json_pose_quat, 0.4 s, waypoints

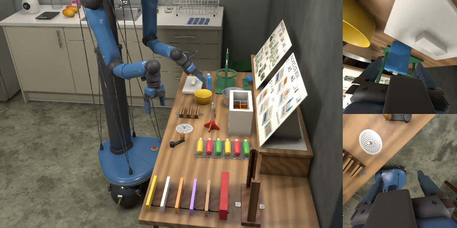R 520 -248 141, 0 0 -100, 0 -100 0, 94. L 444 247 94, 49 49 -72, -77 63 -9, 94. Base. Camera 1618 -1341 1063, -57 63 -53, 75 66 -3
{"right": {"position": [0.520, -0.248, 0.141], "rotation": [0.000, -1.000, 0.000, 0.001], "gripper": 0.094}, "left": {"position": [0.444, 0.247, 0.094], "rotation": [0.355, -0.410, 0.831, 0.123], "gripper": 0.094}, "base": [0.000, 0.000, 0.000]}

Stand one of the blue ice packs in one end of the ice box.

{"right": {"position": [0.519, -0.248, 0.141]}, "left": {"position": [0.415, 0.263, 0.134], "rotation": [0.341, -0.673, 0.655, -0.040], "gripper": 0.081}}
